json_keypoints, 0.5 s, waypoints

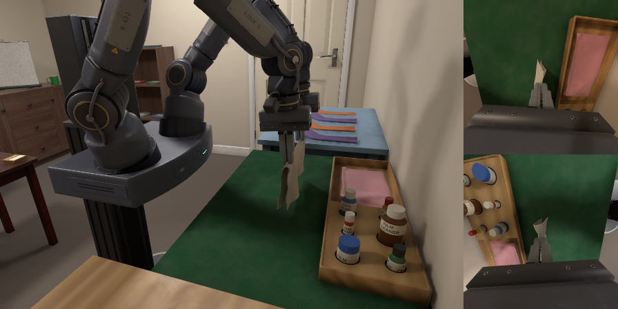R 457 -54 152, 10 -1 -100, -100 3 -10, 2. L 463 120 151, 10 -1 -99, 99 -3 10, 2. Base. Camera 559 -694 418, -33 87 -37, 94 34 -4
{"right": {"points": [445.7, -53.2, 271.0, 468.1, -54.6, 152.6, 446.1, -54.1, 150.5]}, "left": {"points": [450.4, 120.9, 270.6, 473.7, 119.9, 152.4, 451.7, 120.5, 150.1]}, "base": [0.0, 0.0, 0.000]}

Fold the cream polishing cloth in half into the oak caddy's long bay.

{"right": {"points": [509.4, 16.7, 283.0, 552.2, 15.0, 170.3, 530.0, 15.4, 164.2]}, "left": {"points": [512.0, 192.2, 282.8, 555.2, 191.1, 170.2, 532.9, 191.5, 164.0]}, "base": [-0.1, -0.1, 0.000]}
